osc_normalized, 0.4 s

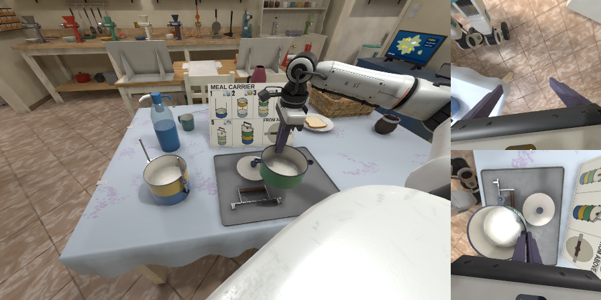R 363 -452 935, 0 0 -100, 77 -63 0, 4. L 400 400 1008, 0 0 -100, 0 100 0, 128. Base. Head -37 42. Camera 137 -51 1307, 59 -45 -67, -60 -80 0

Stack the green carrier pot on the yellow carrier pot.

[0.303, 0.402, 0.314, 0.008, 0.001, -0.201, 1.00, 0.000, 0.000, 0.000, 0.000, 0.000, 0.000, -1.00, 0.000, 0.000, 0.000, 0.000, 0.000]
